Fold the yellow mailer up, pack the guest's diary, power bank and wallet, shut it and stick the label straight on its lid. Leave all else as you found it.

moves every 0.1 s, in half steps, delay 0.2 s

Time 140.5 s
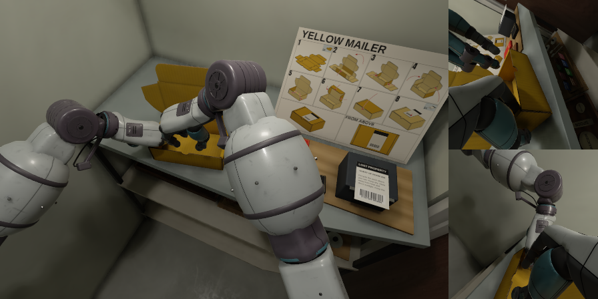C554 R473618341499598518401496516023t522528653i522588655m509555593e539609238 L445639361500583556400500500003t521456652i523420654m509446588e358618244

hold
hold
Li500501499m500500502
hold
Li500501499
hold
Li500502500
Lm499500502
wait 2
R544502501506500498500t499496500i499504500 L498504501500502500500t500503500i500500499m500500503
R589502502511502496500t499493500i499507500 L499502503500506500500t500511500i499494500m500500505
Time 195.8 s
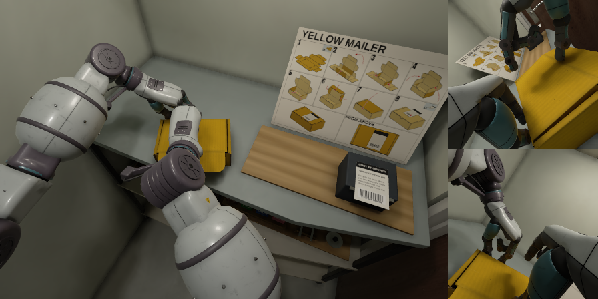C554 R475619351504587549508451587052t522509654i521610654m509554593e535626213 L461634379518597517402517505002t521458653i524425655m509445593e388600273

R502516493459502504500t499497499 L501500497i500501500
R503516495459500502500t500497499 L501500496
R500516494465500502500t500497499
R500518492473500502500t500498500
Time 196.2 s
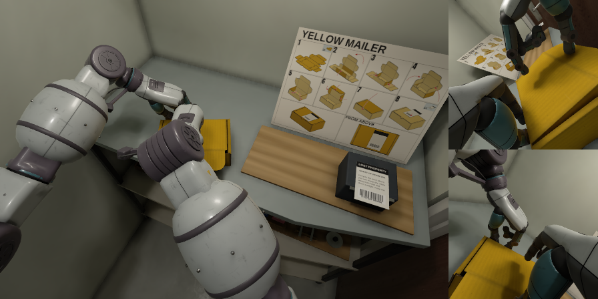C554 R475622347502598520511480597055t521507653i521610654m509554593e533621224 L461634379517597517401517502002t521458653i524425655m509445593e387601271

R500522487490500501500
R502524487512500498500
R501526483529500497500
R501524483537500497500
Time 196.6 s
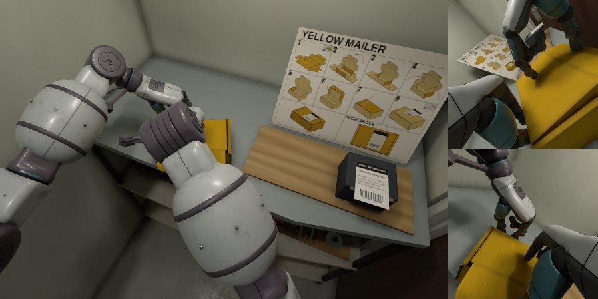C554 R475626345502599512511488599056t521505653i521610654m509554593e532621225 L461634378517597517401517502002t521458653i524426655m509445593e387601271

R499516484535500498500
R498516480528500495500
R498514480524500497500
R497512478524500497500
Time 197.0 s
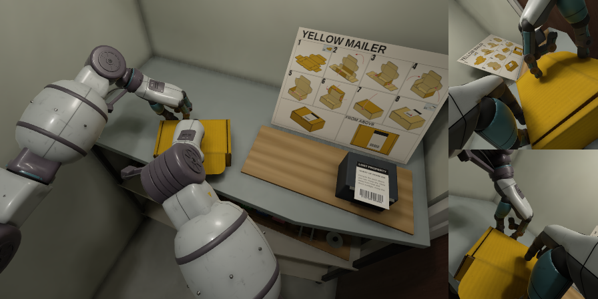C554 R475629343503595531510469594056t521505653i521610654m509554593e534626214 L461634378517597517401517502002t521458653i524426655m509445593e387601271

R499510484520500498500
hold
hold
R499500503
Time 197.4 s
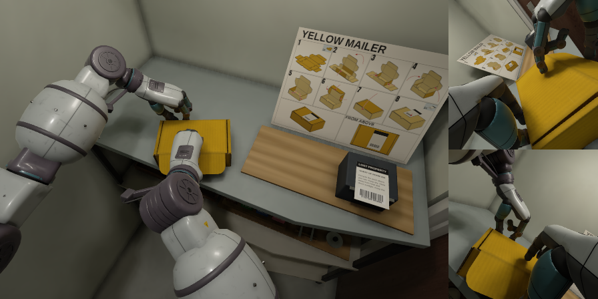C554 R475631340505590543510456589057t521505653i521610654m509554593e535629204 L461634378517597517401517502002t521458653i524426655m509445593e387601271

hold
hold
R501490504512498498500t501501500e512498492
R503478510522496497500
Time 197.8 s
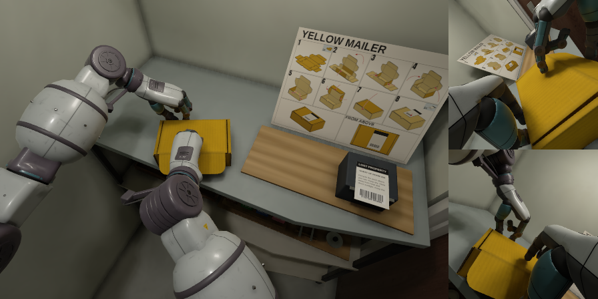C554 R475631340505590544510456589057t521504653i521610654m509554593e535629203 L461634378517597517401517502002t521458653i524426655m509445593e387601271

R503474516524498497500
R500474521520500498500t501506501 Li500499500
R499476523515500500500t501505501
R498472526513500500500t502509501 Li500499500
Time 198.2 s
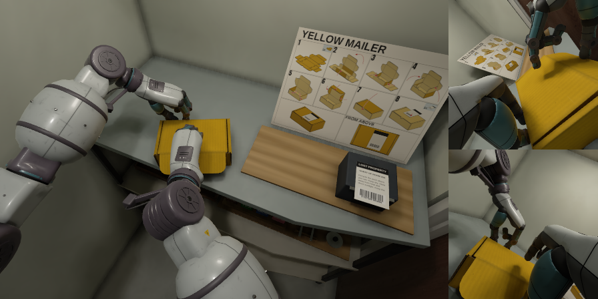C554 R475627342506584554508445583061t521501653i521610654m509554593e537629201 L461634378517597517401517502002t521458653i524426655m509445593e387601271

R498472528511500501500t503512501
R499476530508500500500t503514501
R500478534t504514501
R499480532t503512501
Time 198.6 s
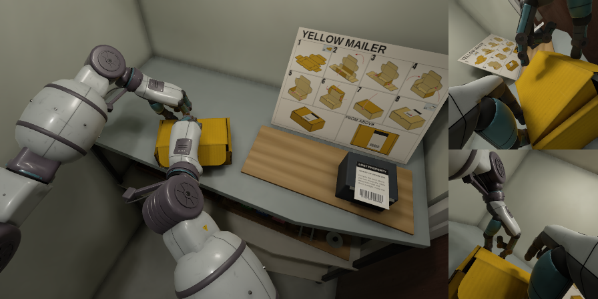C554 R475622347506580560507440580062t520499653i521610654m509554593e535629203 L461634379517597517401517501002t521458653i524426655m509445593e387601271

R499488523t503511501
hold
Rt503510501
hold
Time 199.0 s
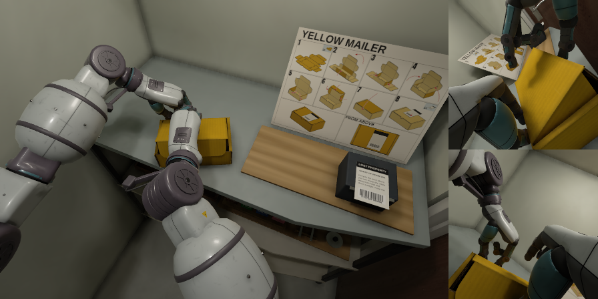C554 R475619351506580560507439579057t520504653i521610654m509554593e534628208 L461634379517597517401517501002t521458653i524425655m509445593e387601271

Rt504510501
R503496501
R504490499503496501500
R504482499504494501500t504510500
R503478503t503508500e516492505
R502478508506500500500t502506500e507494508
